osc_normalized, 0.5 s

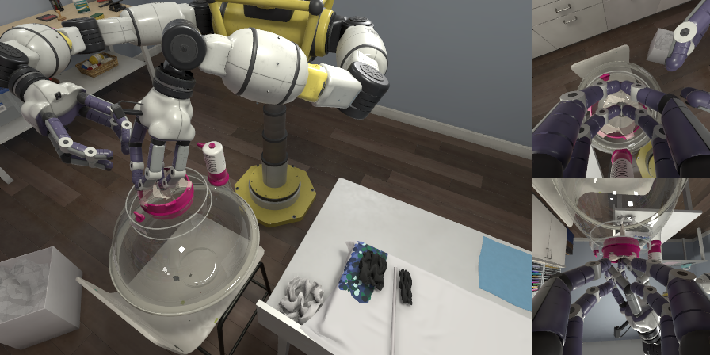R 899 -108 1158, 9 86 -50, -99 10 0, 40, tips 29 -33 234, 29 32 234, -29 32 234, -29 -33 235. L 924 12 1119, 41 -26 -87, -54 -84 0, 0, tips 29 11 234, 29 -12 234, -29 -12 234, -29 14 234. Camera 1269 477 1655, -62 -26 -74, -37 93 -2

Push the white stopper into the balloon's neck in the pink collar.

[0.000, 0.000, 0.000, 0.000, 0.000, 0.000, 0.60, 0.000, 0.000, 0.000, 0.000, 0.000, 0.000, 0.000, 0.000, 0.000, 0.000, 0.000, 0.000, 0.000, 0.001, 0.037, 0.000, 0.000, 0.000, 1.00, 0.000, 0.000, 0.000, 0.000, 0.000, 0.000, 0.000, 0.000, 0.000, 0.000, 0.000, 0.000]
